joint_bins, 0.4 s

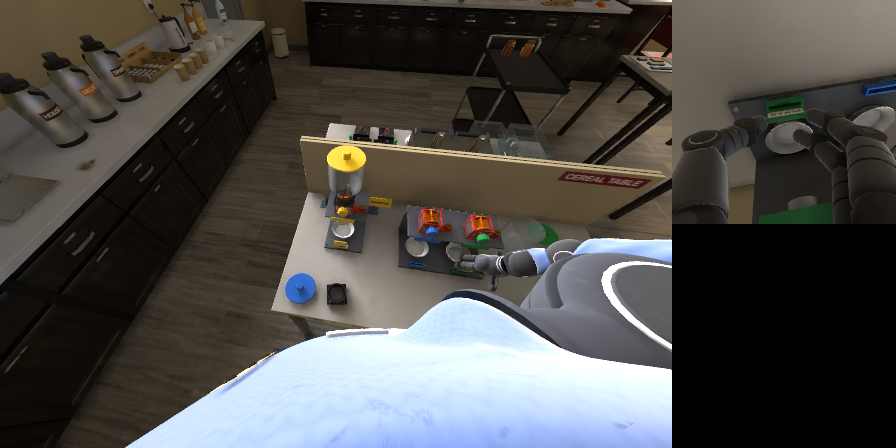R joints 71 103 -128 125 -15 -29 33, 325 -631 86, 34 -6 -94, 56 82 15, 42, tips 0 -34 176, 15 38 178, -15 23 176. Torso joints 866. Base. Head -15 56. Camera 120 -29 930, 54 -14 -83, -26 -97 -1

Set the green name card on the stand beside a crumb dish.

115 128 136 126 138 137 127 44 128 128 128 128 128 128 128 128 128 126 128 128 128 128 128
